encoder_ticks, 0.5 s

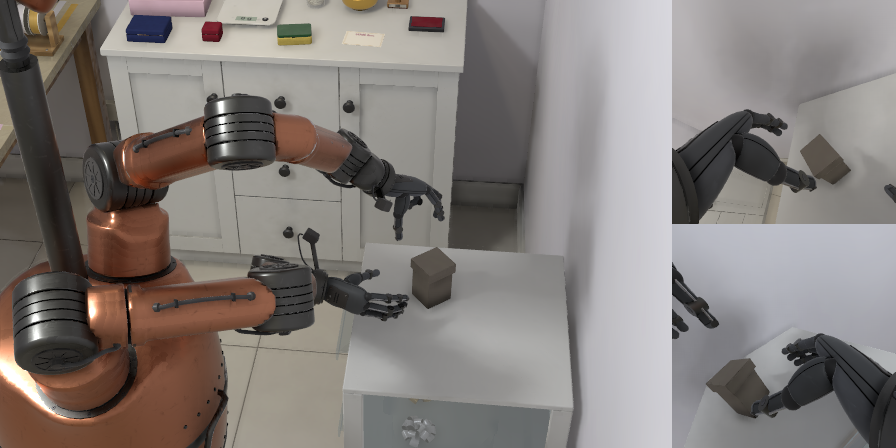R joints -18 102 35 91 16 -102 31, 456 234 78, 74 62 -26, 64 -77 1, 75, tips 13 -4 104, 17 83 106, 3 83 106, -11 83 102. L joints -46 66 -80 124 131 30 -79, 504 293 179, 19 -6 -98, -77 -63 -11, 72, tips 13 3 105, 20 -82 106, 6 -82 105, -9 -34 56. Torso joints 236. Camera 556 -1124 1336, -11 77 -63, 99 12 -2
1848,3214,2450,3078,2233,890,2396,75,13,-4,104,17,83,106,3,83,106,-11,83,102,1522,2795,1134,3455,3542,2390,1147,72,13,3,105,20,-82,106,6,-82,105,-9,-34,56,236

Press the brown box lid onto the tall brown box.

done
